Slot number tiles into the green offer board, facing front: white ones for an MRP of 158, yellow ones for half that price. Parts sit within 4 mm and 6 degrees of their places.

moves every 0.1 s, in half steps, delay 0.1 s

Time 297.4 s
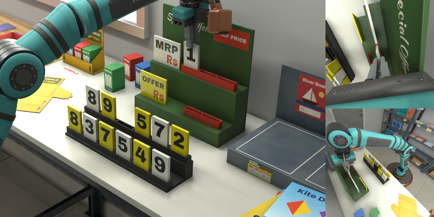C528 R523648625507599508567489573008

R498512501
R498510501
hold
R498500501
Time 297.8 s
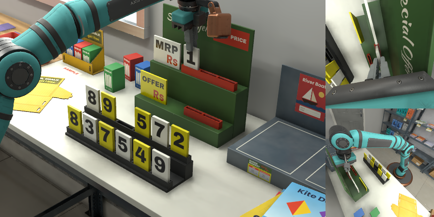C528 R524650625508599509567488573008

hold
hold
R497498499
hold
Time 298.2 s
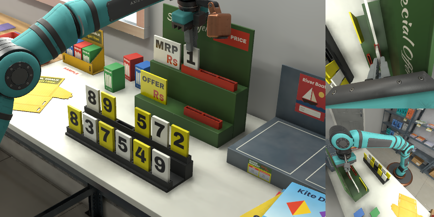C528 R524650625508599509567488573008

hold
hold
R497496499
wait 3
R497496499500500500519
hold
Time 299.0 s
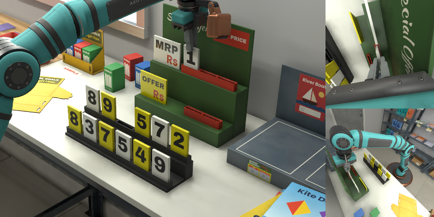C528 R524650625508599509567487573008

hold
hold
R496492498
R493470493502500499500
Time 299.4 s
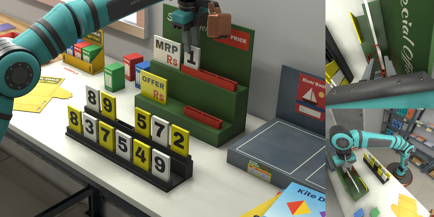C528 R524650625508599509567488573027

R483452482
R464450454500500500500
R444464424498500501500
R428492399495500503500
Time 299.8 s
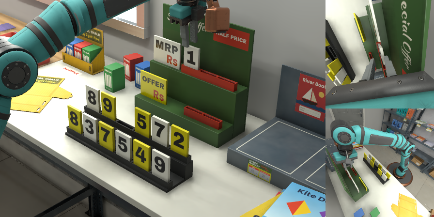C528 R521645622508599510567487573027

R420512388495500503500
R418528384495500503500
R418534384495500503500
R417534383495500503500
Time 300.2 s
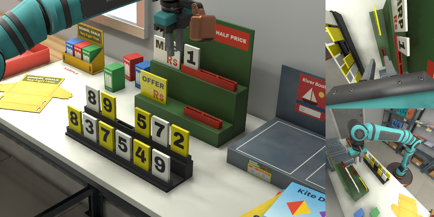C528 R509647605506600508567490573027

R417534383493500504500
R417534383
R418536381493500504500
R417536383
